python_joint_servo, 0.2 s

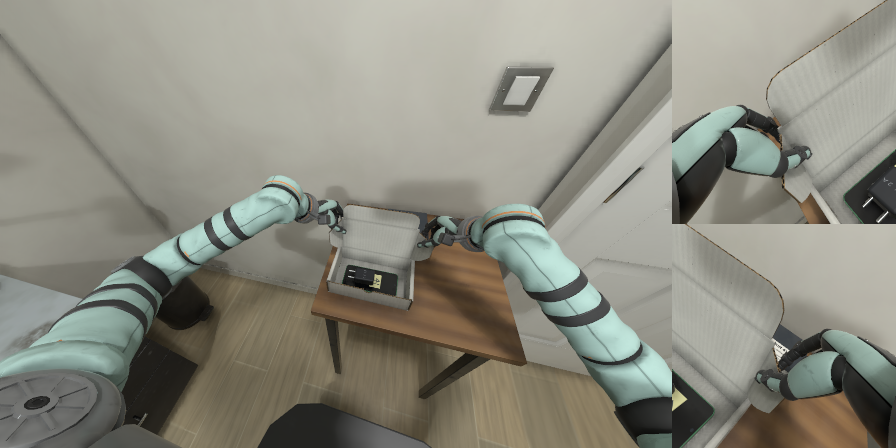R joints 48 33 -28 110 68 -96 79, 535 -70 933, -2 34 -94, 99 16 4, 0, tips 30 35 103, 18 61 105, 5 32 90. L joints 45 51 -30 115 72 -83 79, 530 148 934, 1 -34 -94, -99 10 -5, 0, tips 30 -35 103, 19 -56 104, 5 -32 89. Torso joints 227. Base. Camera 153 25 1353, 67 23 -71, 28 -96 -4
right.servo_j([0.840, 0.578, -0.496, 1.921, 1.182, -1.669, 1.387])
right.gripper.move(0.000)
right.move_thumb(0.030, 0.035, 0.103)
right.move_index(0.018, 0.061, 0.105)
right.move_middle(0.005, 0.032, 0.090)
left.servo_j([0.794, 0.894, -0.528, 2.001, 1.262, -1.451, 1.382])
left.gripper.move(0.000)
left.move_thumb(0.030, -0.035, 0.103)
left.move_index(0.019, -0.056, 0.104)
left.move_middle(0.005, -0.032, 0.089)
torso.move(0.227)
base.move(0.000, 0.000, 0.000)

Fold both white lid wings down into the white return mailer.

right.servo_j([0.840, 0.577, -0.496, 1.922, 1.177, -1.665, 1.384])
right.move_thumb(0.031, 0.036, 0.102)
left.servo_j([0.794, 0.894, -0.529, 2.002, 1.261, -1.452, 1.385])
left.move_index(0.018, -0.056, 0.104)
left.move_middle(0.004, -0.033, 0.090)
